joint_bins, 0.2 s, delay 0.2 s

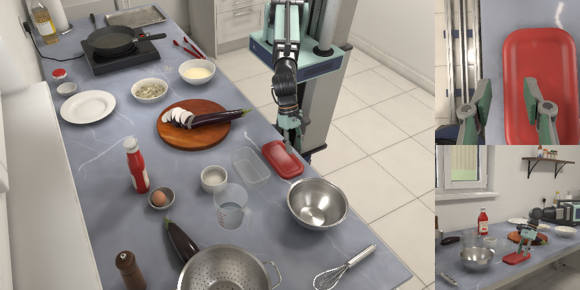R joints -55 87 15 30 16 -66 -39, 336 513 57, 0 44 -90, 100 1 0, 36. Torso joints 601. Camera 953 1157 922, -31 -64 -71, -89 45 -2

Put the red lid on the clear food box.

128 127 128 128 128 129 128 95 128
